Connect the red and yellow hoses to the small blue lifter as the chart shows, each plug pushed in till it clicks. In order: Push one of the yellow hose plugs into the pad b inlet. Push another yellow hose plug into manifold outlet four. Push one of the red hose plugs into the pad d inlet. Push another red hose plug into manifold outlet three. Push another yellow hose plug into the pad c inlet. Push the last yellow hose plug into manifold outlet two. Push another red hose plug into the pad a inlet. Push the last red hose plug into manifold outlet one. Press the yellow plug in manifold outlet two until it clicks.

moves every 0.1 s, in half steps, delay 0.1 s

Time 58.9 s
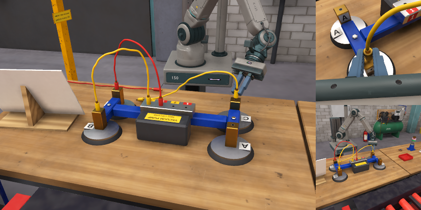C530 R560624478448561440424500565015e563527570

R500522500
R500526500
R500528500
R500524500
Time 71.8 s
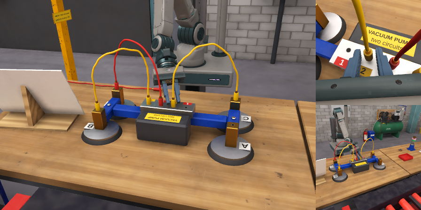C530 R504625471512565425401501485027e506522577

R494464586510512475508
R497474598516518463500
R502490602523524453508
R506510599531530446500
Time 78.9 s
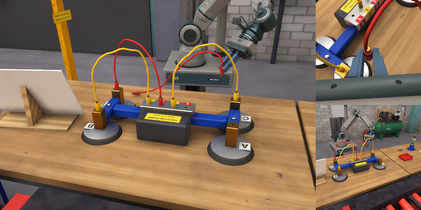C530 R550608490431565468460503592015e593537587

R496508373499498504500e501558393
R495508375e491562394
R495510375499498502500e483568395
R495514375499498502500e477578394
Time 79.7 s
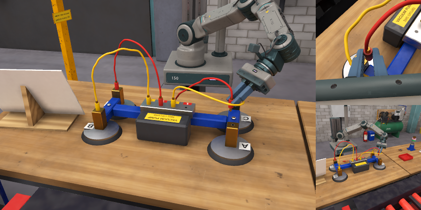C530 R548615441428561468459500591015e586568546

R499518480
R500508493
hold
R501500498
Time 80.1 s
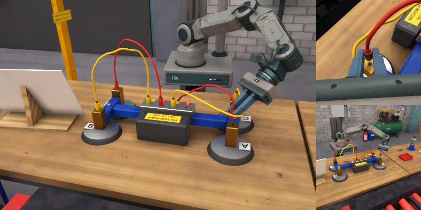C530 R548619437428561467459500591015e585571543

hold
R503502500
R506506502
R507510500
R506512499
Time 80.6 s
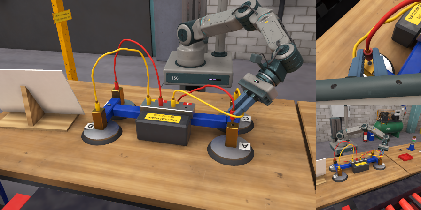C530 R548620437428561467459500591015e586571543

R503514500
R500512500
R501512498
R501510498
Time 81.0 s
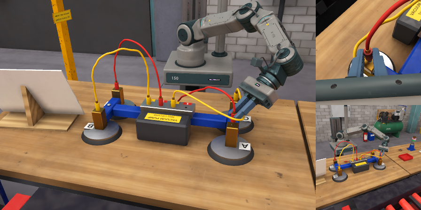C530 R549623437428561467459500591015e587573543

R501510498
hold
R500506497500500500500
hold
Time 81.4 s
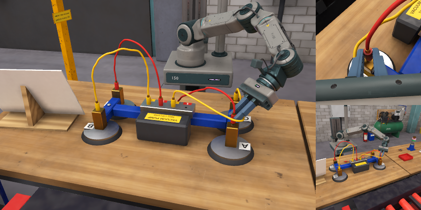C530 R549623438428561467459500591015e587573543

hold
R500512497
R500520497
R500528497
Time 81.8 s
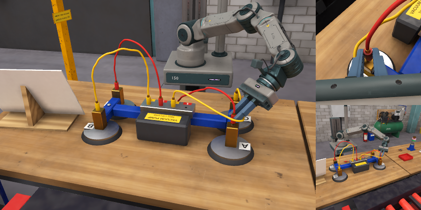C530 R549624438428561467459500591015e587574543

R500528497
R500532497
R500530497
R500516497
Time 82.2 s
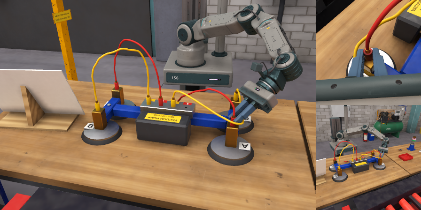C530 R549626438427560467459500591015e588575543

R500508497
R500502497
R500496497
hold
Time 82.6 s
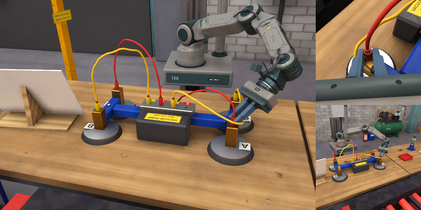C530 R549626438428561467459500591015e587575543

hold
R500500500
hold
hold
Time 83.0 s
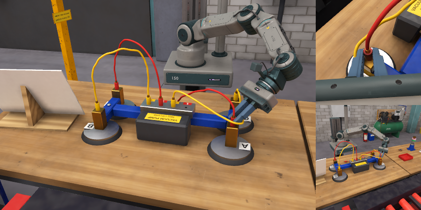C530 R549626438428561467459500591015e588574543

hold
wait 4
R500500500500500500510
R500500500500500500507
R501498498
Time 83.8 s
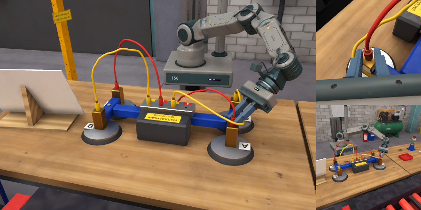C530 R549626438428561467459500591023e588574544

R507492500
R515482503
R524476507
R532472510
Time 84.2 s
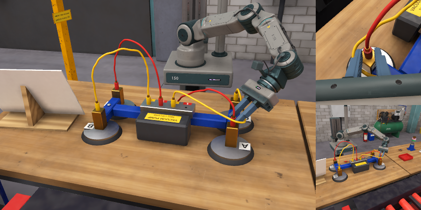C530 R551624438428561467459500591021e589573545

R542466517
R548460522
R558454526
R564450527
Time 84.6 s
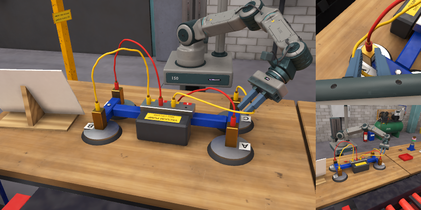C530 R558617442428561468459500591021e592570548

R565452526
R558460521
R545470516
R534480511
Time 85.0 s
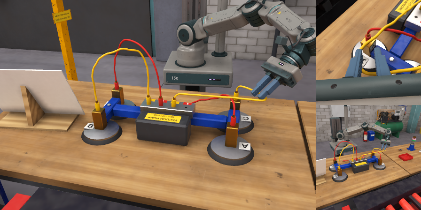C530 R569608447427561468460500592021e594568552

R525488506
hold
hold
hold
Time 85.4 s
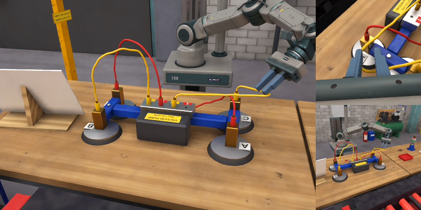C530 R570606448427561469460499592020e594568552

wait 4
R514496498
hold
R508496503e501482513
R502496511e505474521
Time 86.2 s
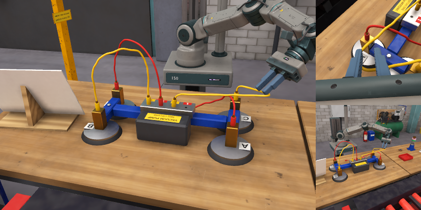C530 R571606448427560469460499592021e594567553

R498494523e510466534
R496492537
R498490552
R499488565
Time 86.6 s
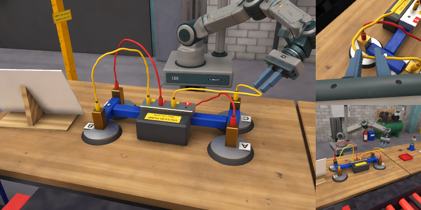C530 R570605454428561467459500591022e598560561

R505488574
R512490577e519458571
R517494570e513466562
R515496559e511476551
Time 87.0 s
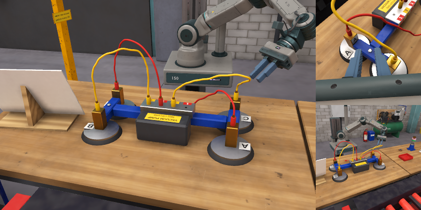C530 R572603469428561467458500591022e601552576

R512498542e508484537
R508498527e504490522
R504500515
R504500505
